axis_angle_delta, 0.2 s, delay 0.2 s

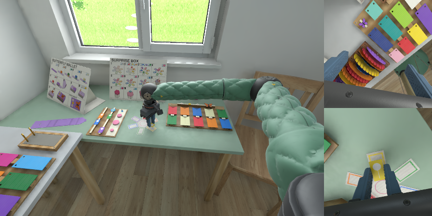R 733 -248 40, 0 0 -100, -46 89 0, 23. L 435 613 378, 0 0 -100, 0 -100 0, 110. Head -25 37. Camera 138 -35 625, 72 -34 -60, -43 -90 0

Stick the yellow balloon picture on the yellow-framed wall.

right position: 0.0 0.0 -0.2; rotation: 0.25 0.12 0.96 0.2; gripper: 1.7
left position: 0.0 -0.1 0.0; rotation: 0.60 -0.54 0.59 0.1
